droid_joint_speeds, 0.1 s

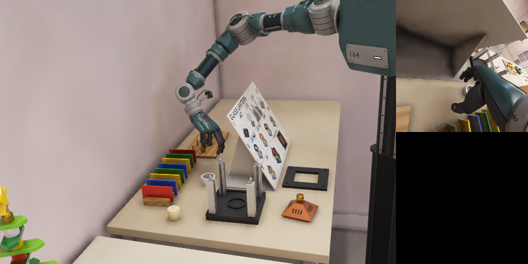R joints 65 77 -106 73 136 -67 -128, 356 -442 97, 1 0 -100, -20 98 0, 66, tips 15 6 125, 24 87 125, 7 87 125, -10 40 66, -22 39 60. Torso joints 866. Base. Camera 1084 771 714, -45 -81 -36, -85 52 -9

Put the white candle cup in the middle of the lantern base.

[0.14, -0.04, 0.08, 0.16, -0.15, -0.05, 0.28, 0.31, 0.000, 0.000, 0.000, 0.000, 0.000, 0.000, 0.000, 0.000, 0.000, 0.000, 0.000, 0.000, 0.000, 0.000, 0.000, 0.000, 0.000, 0.000, 0.00]
